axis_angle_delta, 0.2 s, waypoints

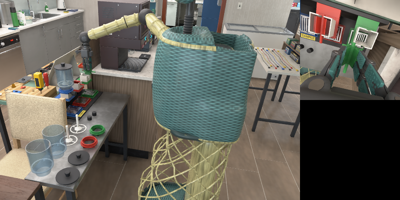R 758 -604 273, -2 1 -100, -12 -99 -1, 29. Base. Camera 126 1157 952, 6 -88 -46, -99 -9 4

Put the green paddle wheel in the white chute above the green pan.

position: 3.3 -3.2 0.8; rotation: -0.73 -0.31 0.61 0.8; gripper: 0.0
base: 0.0 0.0 0.0
